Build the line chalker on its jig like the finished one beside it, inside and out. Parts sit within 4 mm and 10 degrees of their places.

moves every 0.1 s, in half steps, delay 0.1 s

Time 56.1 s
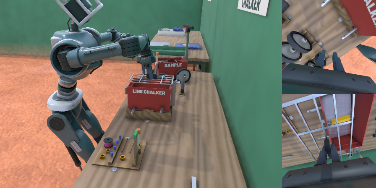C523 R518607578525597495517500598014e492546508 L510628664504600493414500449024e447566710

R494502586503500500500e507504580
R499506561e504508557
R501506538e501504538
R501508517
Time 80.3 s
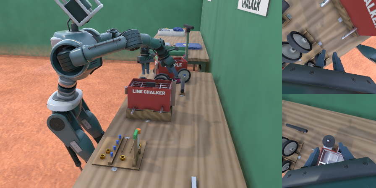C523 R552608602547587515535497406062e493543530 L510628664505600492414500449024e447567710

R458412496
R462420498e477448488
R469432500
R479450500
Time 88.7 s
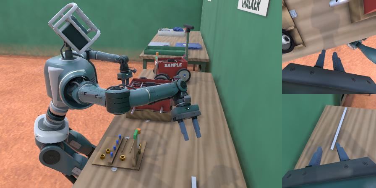C523 R555630449520575437405499469045e485581438 L474657660507600494436500423024e398596682

R490562404494550500500
R490562404494544500500e514526507
R490564404496534498500e506530500
R491564403497524500500e500532497
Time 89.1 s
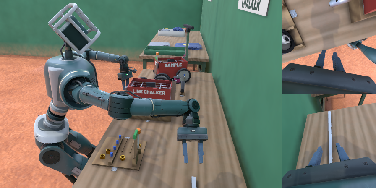C523 R552643429496572430400499505045e487586439 L474657660507600494436500423024e398596682

R495562405499512498500e498532494
R498562405
R499560415
R499554425
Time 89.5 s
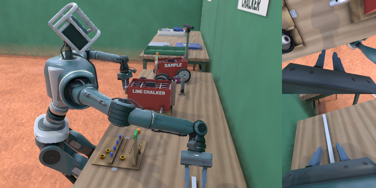C523 R551656408488571430402500517045e487593439 L474657660507600494436500423024e398596682

R500544445
R500532466
R501520486
R500512494
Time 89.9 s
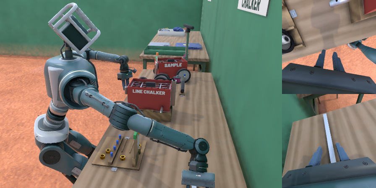C523 R550665396488571430401500517045e488596440 L474657660507600494436500423024e398596682

R500508500
hold
hold
hold
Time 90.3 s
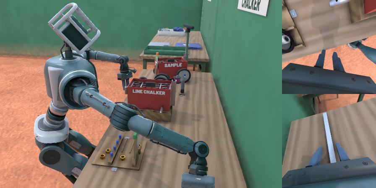C523 R550667395488571430401500517045e489597440 L474657660507600494436500423024e398596682

hold
R500504503
R498510504
R497516505
R497520505
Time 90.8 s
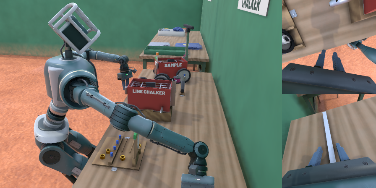C523 R550668396488571430401500517045e489597440 L474657660507600494436500423024e398596682

R498520504
R500518503
R498512501
R498506501
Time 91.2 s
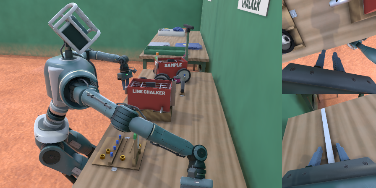C523 R550672397488571430401500517045e489599441 L474657660507600494436500423024e398596682

R500502500
hold
hold
R500500500500502500460
R500500500500502500460
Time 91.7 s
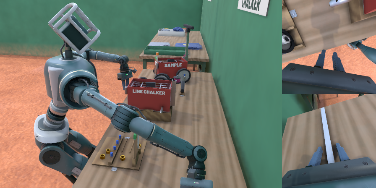C523 R550673397488571430401500517045e490599441 L474657660507600494436500423024e398596682

R500500500500500500460
R500500500500500500466
hold
hold
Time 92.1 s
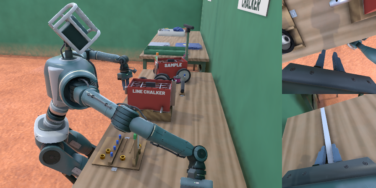C523 R549673397488571430401500517018e490599441 L474657660507600494436500423024e398596682

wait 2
R500496500
R500490500
R500476500
R498462501
